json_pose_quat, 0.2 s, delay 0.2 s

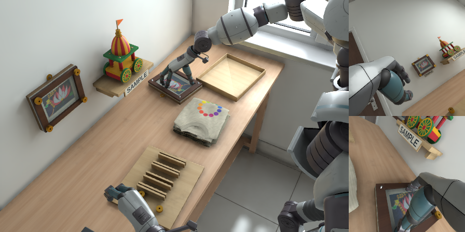R 804 -297 41, 1 1 -100, 79 61 2, 116, tips 22 -13 152, 33 117 157, 10 130 155. L 533 472 247, 75 -15 -64, -63 13 -77, 24, tips 21 -35 153, 30 -80 155, 6 -80 155. Base. Camera 115 820 1112, 38 -60 -71, -85 -53 -1
{"right": {"position": [0.804, -0.297, 0.041], "rotation": [0.004, 0.440, 0.898, 0.009], "gripper": 0.116, "thumb": [0.022, -0.013, 0.152], "index": [0.033, 0.117, 0.157], "middle": [0.010, 0.130, 0.155]}, "left": {"position": [0.533, 0.472, 0.247], "rotation": [0.268, -0.572, 0.702, -0.328], "gripper": 0.024, "thumb": [0.021, -0.035, 0.153], "index": [0.030, -0.080, 0.155], "middle": [0.006, -0.080, 0.155]}, "base": [0.000, 0.000, 0.000]}

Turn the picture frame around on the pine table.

{"right": {"position": [0.802, -0.296, 0.041], "rotation": [0.002, 0.403, 0.915, 0.012], "gripper": 0.119, "thumb": [0.020, -0.015, 0.151], "index": [0.035, 0.133, 0.152]}, "left": {"position": [0.534, 0.472, 0.247]}}
